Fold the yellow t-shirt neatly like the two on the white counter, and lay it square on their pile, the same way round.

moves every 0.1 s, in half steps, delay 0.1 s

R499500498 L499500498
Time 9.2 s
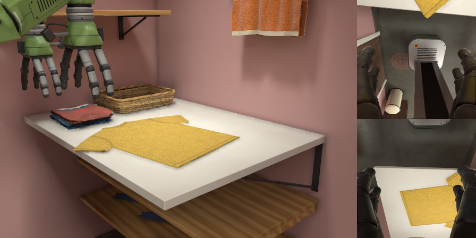C516 R445538458500600500432500574126t518426647i518574647m482574647r482426647e404503399 L400548506500600500568500426126t518574647i518426647m482426647r482574647e336505470

R503500500502494499500
R508502501503486498500
R514502502504480499500
R518504504504478499500
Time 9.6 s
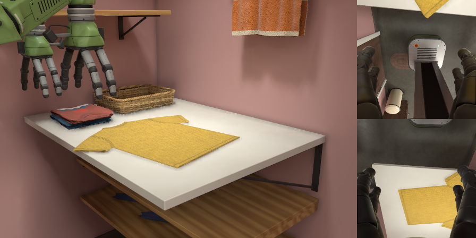C516 R446539459501600502426499568126t518426647i518574647m482574647r482426647e405504399 L400548506500600500568500426126t518574647i518426647m482426647r482574647e336505470

R518504504506474498500
R520504502508472497500
R520504502508472497500
R521504504506470498500
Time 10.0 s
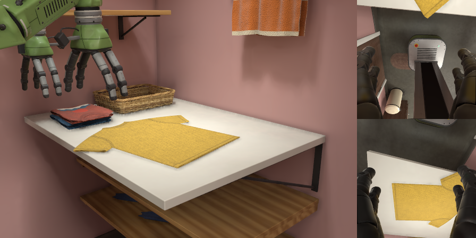C516 R451540460501600506415497552126t518426647i518574647m482574647r482426647e406506400 L400548506500600500568500426126t518574647i518426647m482426647r482574647e336505470

R521504504508468497500
R521504504508468497500
R521506504508466497500
R522504503508464497500
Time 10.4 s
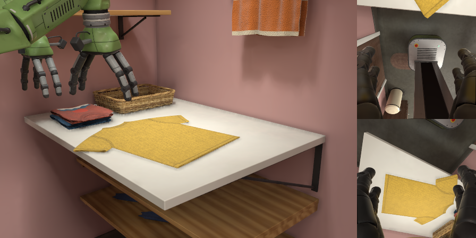C516 R455541461500599512405497530126t518426647i518574647m482574647r482426647e407507401 L400548506500600500568500426126t518574647i518426647m482426647r482574647e336505470

R521504501509464495500
R521504501509464495500
R518504501509464495500
R518502501508462497500
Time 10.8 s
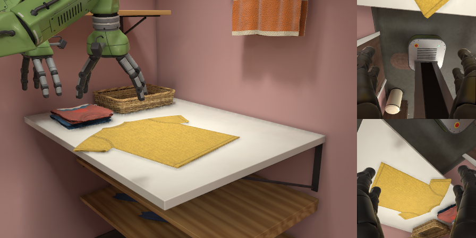C516 R460542462499598518400498504126t518426647i518574647m482574647r482426647e408508402 L400548506500600500568500426126t518574647i518426647m482426647r482574647e336505470

R518502501512464499500
R517502499518468504500
R516502498523472507500
R518502496526474510500 L499498498
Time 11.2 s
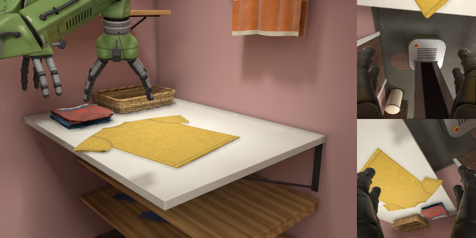C516 R464543463491596528402497479126t518426647i518574647m482574647r482426647e411508403 L400548506500600500568500426126t518574647i518426647m482426647r482574647e336505470

R518502496527474512500
R516502498527474515500
R514502499527476515500
R514502499525476513500
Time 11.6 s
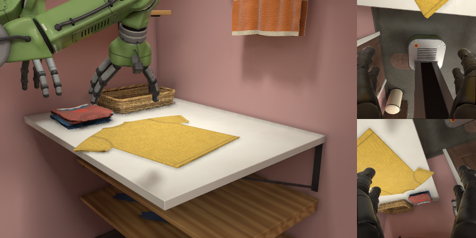C516 R467543463475587542409493460126t518426647i518574647m482574647r482426647e416508404 L400548506500600500568500426126t518574647i518426647m482426647r482574647e336505470

R513504497524478511500
R513502497524478511500
R510502497524478511500
R510500497524480511500
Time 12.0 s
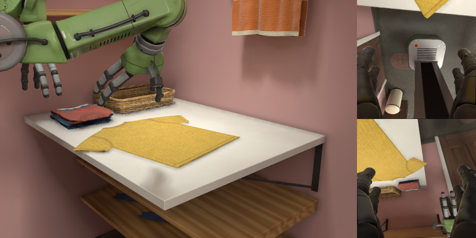C516 R470544463459576551417493444126t518426647i518574647m482574647r482426647e423507405 L400548506500600500568500426126t518574647i518426647m482426647r482574647e336505470

R509500498521482511500
R509500498520482510500
R506502498519482508500
R506502498519484508500
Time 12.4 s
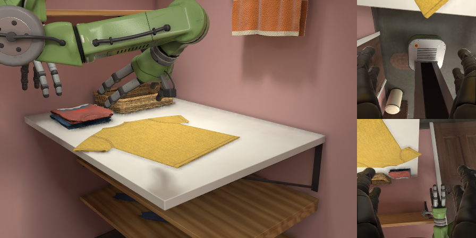C516 R471544463446564555426496433126t518426647i518574647m482574647r482426647e431505406 L400548506500600500568500426126t518574647i518426647m482426647r482574647e336505470

R504500499516484508500
R503500498516486508500
R500500497511490504500
R499500498504496502500
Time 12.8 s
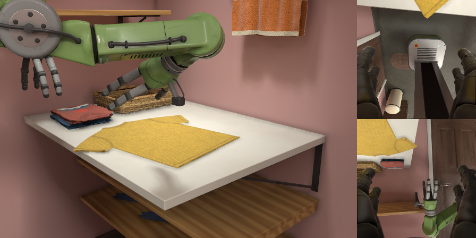C516 R472544463437554556434500425126t518426647i518574647m482574647r482426647e437502407 L400548506500600500568500426126t518574647i518426647m482426647r482574647e336505470

hold
hold
hold
R499498498
Rt500503500i500497500m500497500r500503500 L500500500500498500500t500497500i500504500m500504500r500496500
